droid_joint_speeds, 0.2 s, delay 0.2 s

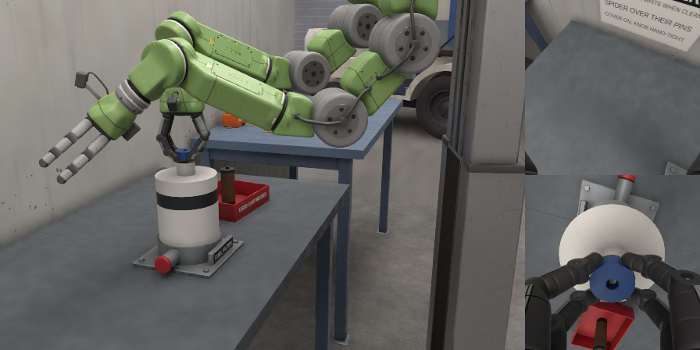R joints -33 31 12 72 118 150 147, 522 83 241, 1 0 -100, 100 6 1, 16, tips 19 -16 144, 18 16 145, -18 16 145, -18 -15 145. L joints 12 0 30 86 23 -78 112, 667 326 291, 75 16 -65, 21 -98 0, 126, tips 19 98 129, 18 -98 131, -18 -98 131, -18 98 131. Torso joints 821. Base. Camera 201 1182 524, 13 -95 -28, -99 -13 -1

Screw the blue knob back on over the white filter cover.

[0.00, 0.00, 0.02, -0.02, 0.00, 0.00, -0.09, 0.87, 0.003, -0.077, 0.033, -0.003, 0.112, 0.054, -0.002, 0.114, 0.056, -0.002, -0.110, 0.054, 0.00, 0.00, 0.00, 0.00, 0.00, 0.00, 0.00, 0.00, 0.000, 0.000, 0.000, 0.000, 0.000, 0.000, 0.000, 0.000, 0.000, 0.000, 0.000, 0.000, 0.000, 0.000, 0.000, 0.00]
